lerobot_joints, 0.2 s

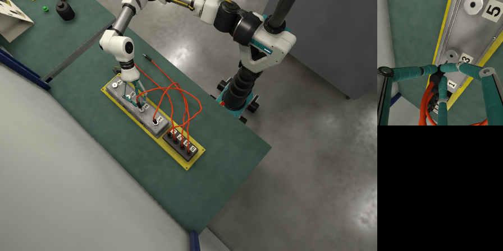R joints 113 80 -106 98 -70 62 29, 580 -332 141, 40 39 -83, -90 32 -28, 11, tips 0 -12 197, 9 2 198, -9 11 198. Torso joints 305. Camera 717 91 1141, -19 -15 -97, -61 79 0
{"j1.pos": 112.9, "j2.pos": 80.5, "j3.pos": -106.4, "j4.pos": 98.4, "j5.pos": -70.1, "j6.pos": 61.8, "j7.pos": 28.6, "grip.pos": 6, "thumb_x.pos": 0.0, "thumb_y.pos": -12.2, "thumb_z.pos": 197.2, "index_x.pos": 9.2, "index_y.pos": 1.6, "index_z.pos": 197.7, "middle_x.pos": -9.1, "middle_y.pos": 11.4, "middle_z.pos": 198.4, "t1.pos": 305.2}

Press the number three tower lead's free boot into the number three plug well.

{"j1.pos": 114.0, "j2.pos": 77.7, "j3.pos": -106.5, "j4.pos": 97.6, "j5.pos": -73.0, "j6.pos": 65.1, "j7.pos": 31.7, "grip.pos": 0, "thumb_x.pos": 0.0, "thumb_y.pos": 0.1, "thumb_z.pos": 193.1, "index_x.pos": -8.3, "index_y.pos": -5.1, "index_z.pos": 190.5, "middle_x.pos": 7.4, "middle_y.pos": -4.0, "middle_z.pos": 190.3, "t1.pos": 305.2}
